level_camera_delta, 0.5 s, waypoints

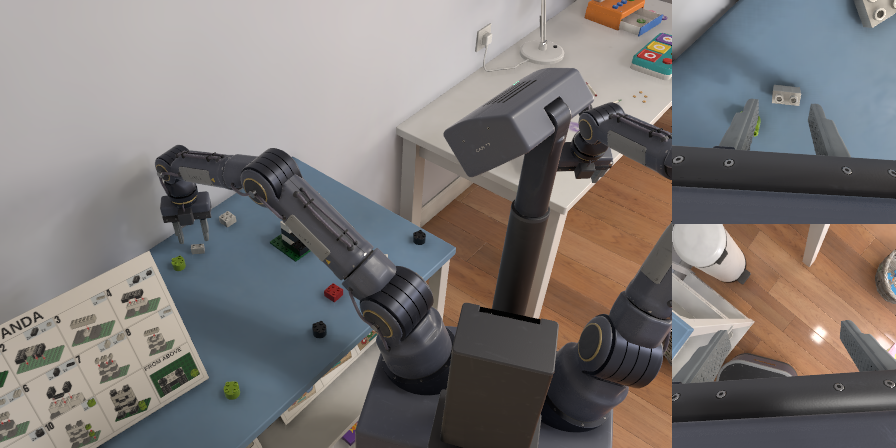R 490 974 1182, -1 92 39, 100 1 2, 110. L -385 1137 1190, 0 100 0, 99 0 13, 49. Base. Camera 1193, -2 68 73, 100 3 0

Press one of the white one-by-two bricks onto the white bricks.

R500500500 L503515499500502500500 B500500500
